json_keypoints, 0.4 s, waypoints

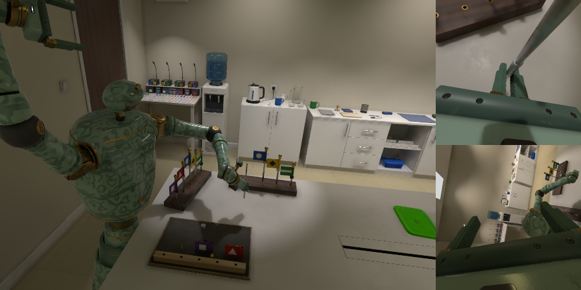R 207 -246 894, 25 95 -21, 46 -31 -84, 110. L 543 354 131, 30 64 -71, 91 -42 1, 9. Base. Camera 901 -795 901, -38 83 -40, 90 43 3
{"right": {"points": [177.6, -359.6, 919.5, 177.7, -226.2, 948.5, 237.0, -266.0, 839.9]}, "left": {"points": [507.6, 277.4, 216.6, 556.3, 347.7, 131.3, 530.2, 359.7, 131.1]}, "base": [0.0, 0.0, 0.000]}

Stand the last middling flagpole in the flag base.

{"right": {"points": [177.6, -359.5, 919.5, 177.8, -226.2, 948.5, 237.1, -266.0, 839.9]}, "left": {"points": [526.5, 422.7, 211.2, 539.8, 506.7, 126.0, 519.8, 507.4, 125.9]}, "base": [0.0, 0.0, 0.001]}
